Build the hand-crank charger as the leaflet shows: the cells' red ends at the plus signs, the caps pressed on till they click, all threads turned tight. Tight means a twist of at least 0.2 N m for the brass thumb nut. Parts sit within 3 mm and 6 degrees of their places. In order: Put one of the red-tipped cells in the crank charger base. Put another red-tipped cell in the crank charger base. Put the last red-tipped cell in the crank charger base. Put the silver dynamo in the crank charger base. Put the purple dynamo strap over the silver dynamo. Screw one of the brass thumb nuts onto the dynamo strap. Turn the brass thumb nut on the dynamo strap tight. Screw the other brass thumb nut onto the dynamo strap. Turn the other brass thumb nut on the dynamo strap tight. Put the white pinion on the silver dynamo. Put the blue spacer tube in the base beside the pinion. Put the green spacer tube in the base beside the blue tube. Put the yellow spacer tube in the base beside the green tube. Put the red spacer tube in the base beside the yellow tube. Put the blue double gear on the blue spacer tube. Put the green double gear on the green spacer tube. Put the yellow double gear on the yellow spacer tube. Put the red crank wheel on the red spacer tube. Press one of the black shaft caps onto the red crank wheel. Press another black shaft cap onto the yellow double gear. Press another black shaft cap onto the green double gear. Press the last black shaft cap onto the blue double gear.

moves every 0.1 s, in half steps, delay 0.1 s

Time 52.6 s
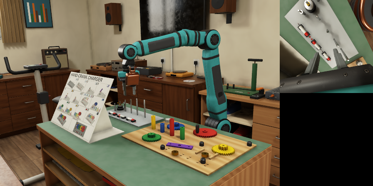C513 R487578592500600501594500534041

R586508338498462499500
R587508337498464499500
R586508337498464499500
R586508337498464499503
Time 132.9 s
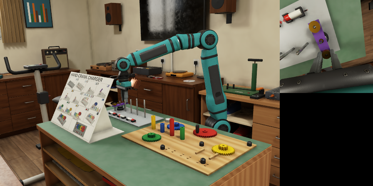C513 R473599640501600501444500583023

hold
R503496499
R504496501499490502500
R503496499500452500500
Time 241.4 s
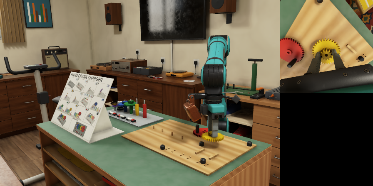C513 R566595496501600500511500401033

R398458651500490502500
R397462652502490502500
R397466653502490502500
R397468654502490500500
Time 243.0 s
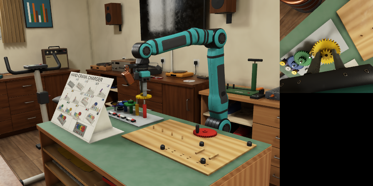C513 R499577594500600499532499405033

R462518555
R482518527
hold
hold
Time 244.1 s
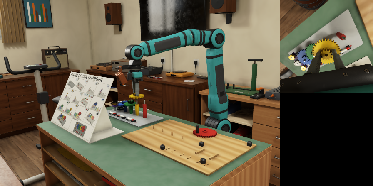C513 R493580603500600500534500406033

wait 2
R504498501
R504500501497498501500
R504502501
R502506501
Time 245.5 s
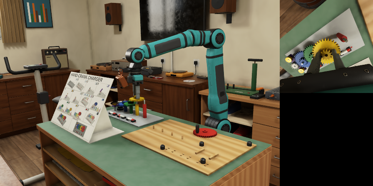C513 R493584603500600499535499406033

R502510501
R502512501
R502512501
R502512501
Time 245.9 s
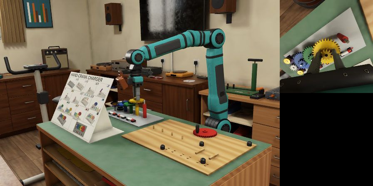C513 R493587603500600499535499406033

R502510501
R502510501
R502510501
R502510501
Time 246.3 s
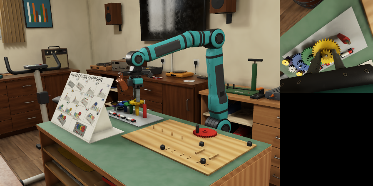C513 R493589603500600499535499406033

R502508501
hold
hold
hold
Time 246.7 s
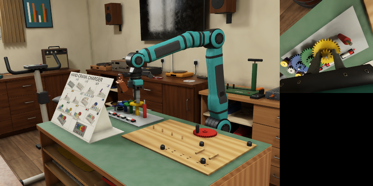C513 R493590603500600499535499406033

R502498501500500500510
hold
hold
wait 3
R502470501
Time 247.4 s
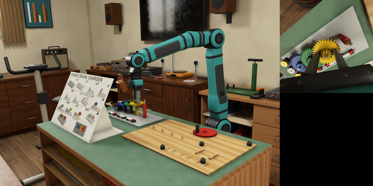C513 R493590603500600499535499406043

R508444496
R529426473
R559430445
R590452412
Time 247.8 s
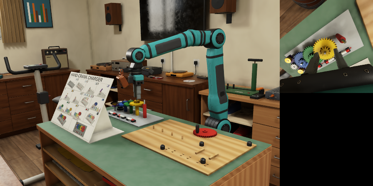C513 R495582601500600499535499406043

R613474391500500500497
R624498380
R628512375
R630522375
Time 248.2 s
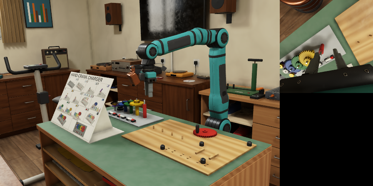C513 R515579581499600500535500406040

R630524374
R630524374
R630524374
R630526375
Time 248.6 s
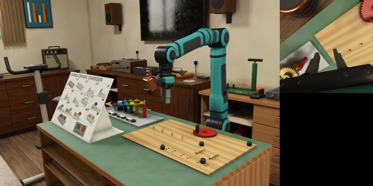C513 R536583560499600500535500406040

R630526375499500497500
R628526375
R626526378501500498500
R616522389
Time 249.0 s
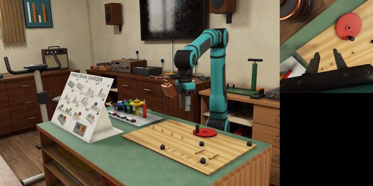C513 R556587540499600500535500406040

R599522405
R570524432
R543530458
R520522480
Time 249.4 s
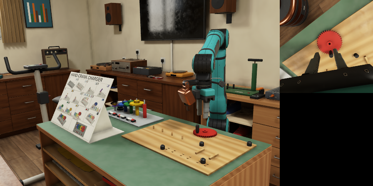C513 R570592526499600501535501406040

R508512495
hold
hold
hold
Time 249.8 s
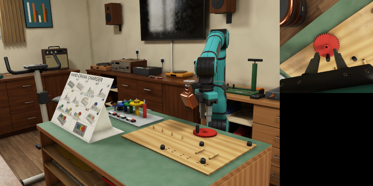C513 R571593525500600500535500406040

hold
hold
hold
R499496504
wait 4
R499516502
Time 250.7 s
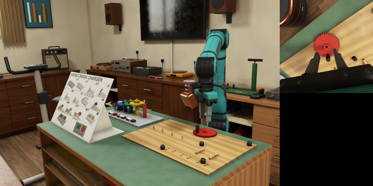C513 R571593525500600500535500406040

R499536502498500499500
R499554502
R501560503
R501554503
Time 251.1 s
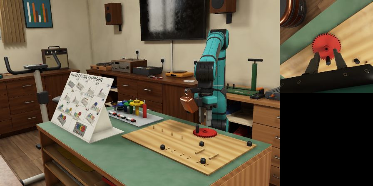C513 R571601525500600500535500406040

R501544503
R499526502
hold
hold
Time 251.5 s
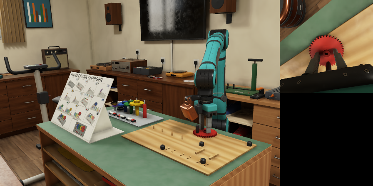C513 R571607525500600500535500406040

R501498503
hold
hold
R501496503500500500460
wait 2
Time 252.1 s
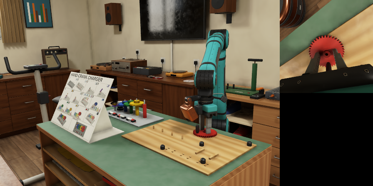C513 R571607525500600500535500406021

hold
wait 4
R482488519500486500500
R465478538500468500500
R436462565500444500500
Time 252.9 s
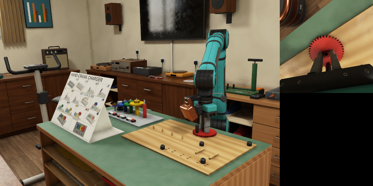C513 R569606527500600500541500409021

R415452587500426500500
R399444602500412500500
R390440608499406502500
R388438611499402501500
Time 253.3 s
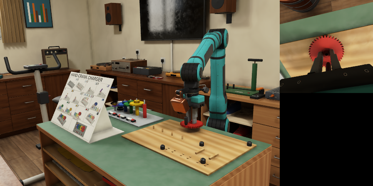C513 R554598542501600500577499436021

R388438612500402503500
R387438613501400502500
R386438614501400502500
R387438613501400502500
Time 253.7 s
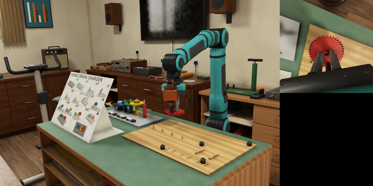C513 R535588560501600499599499487021

R388440612502400502500
R387444611502402502500
R389450609502402502500
R399464601502410501500
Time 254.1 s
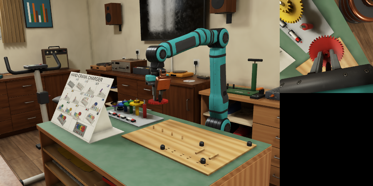C513 R517579578500600499591500542021

R412480587502422501500
R437500562502446501500
R462514539502466501500
R484516518
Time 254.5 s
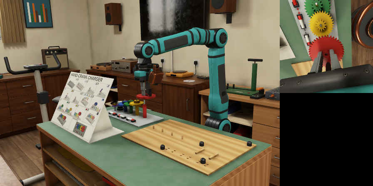C513 R505578590500600500570500571021

hold
hold
hold
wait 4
R503498500
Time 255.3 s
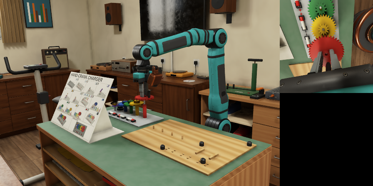C513 R504580590500600500568500573021

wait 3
R500498500
R500502500
R500506500
R501510501
R501510501
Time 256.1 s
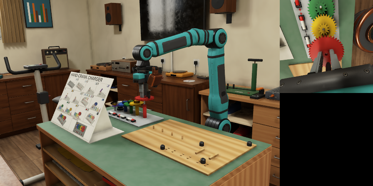C513 R504581590500600500568500573021

R501512501
R501512501
R501512501
R503512500
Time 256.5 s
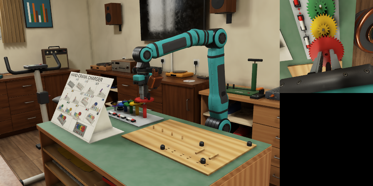C513 R504583590500600500568500573021

R503512500
R503510500
R501510501
R501510501
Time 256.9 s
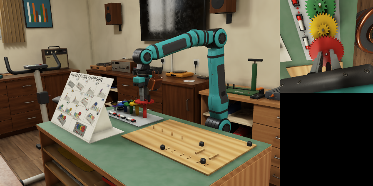C513 R504585590500600500568500573021

R501512501
R501512501
R501510501
hold
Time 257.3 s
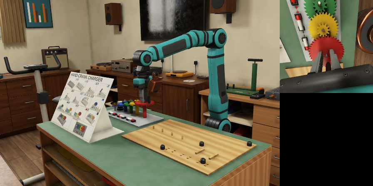C513 R504588590500600500568500573021

hold
hold
R503500500500500500510
R503500500500500500509
hold
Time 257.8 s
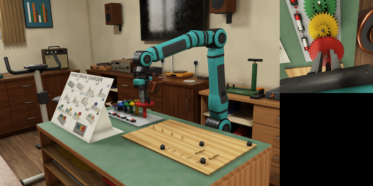C513 R504588590500600500568500573030

hold
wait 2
R501470499
R504442493
R508412468500498500500
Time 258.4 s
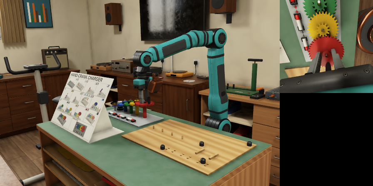C513 R504586590500600500568500573030

R515404434
R521434390500494500500
R524476358500494500500
R529518339500492500500
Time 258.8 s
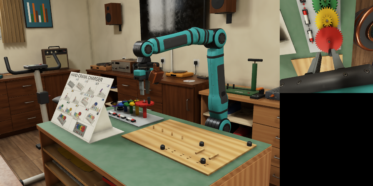C513 R506573579500600500567500574030

R530538332500492500503
R531546332500492500500
R532548334499492498500
R531550334497490500500
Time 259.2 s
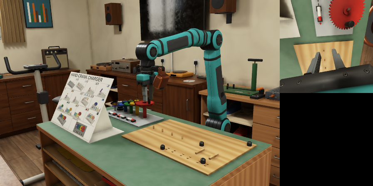C513 R510579552500600501564499577033

R531552333497490500500
R531552333497492500500
R530552333498492501500
R529550333498492501500
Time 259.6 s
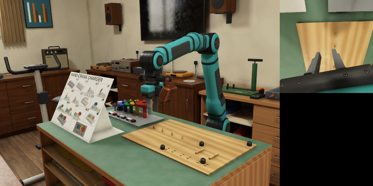C513 R515587524500600501560500580033

R529548337498492501500
R527544353499492498500
R522542375499494498500
R516538414
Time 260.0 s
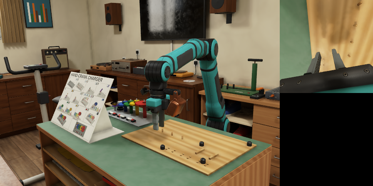C513 R520595498500600501556499583033

R509536448497498499500
R503524479
R501510494498498501500
hold
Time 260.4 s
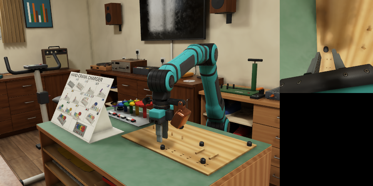C513 R521601489500600500555500583033

R501498502
hold
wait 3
R499496506
hold
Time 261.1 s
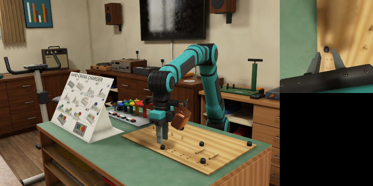C513 R521601489500600500555500584033

hold
R499496503
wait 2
R501514502
R501530502499500498500
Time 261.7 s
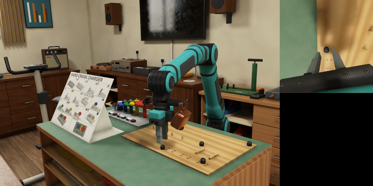C513 R521601489500600500555500584033

R501540502
R499536503
R499524503
hold
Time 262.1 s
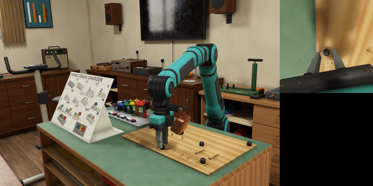C513 R521607489500600500555500584033

hold
hold
hold
R501496502500500500467
hold
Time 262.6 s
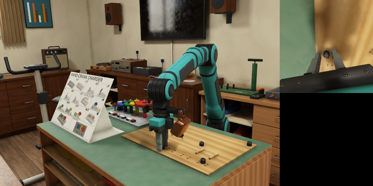C513 R521608489500600500555500584033

hold
hold
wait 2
R498474516
R496454534
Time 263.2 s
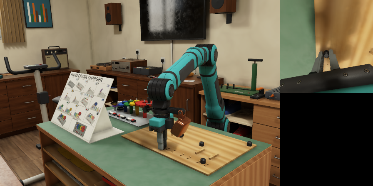C513 R521608489500600500555500584017

R487438575
R482436615
R475440648
R474442662
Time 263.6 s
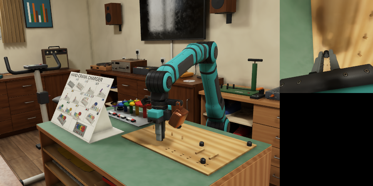C513 R519600501500600500554500584017

R472444666
R473444668
R473442668
R473442668
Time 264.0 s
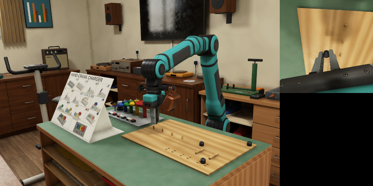C513 R514591528501600499554500584017

R473442668
R471444669
R471444669
R473444668
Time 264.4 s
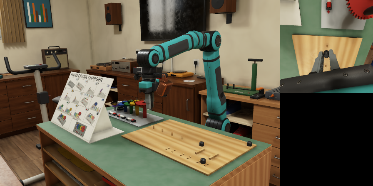C513 R510582555501600499554500584017

R473446663
R475456657
R478484628
R486516595
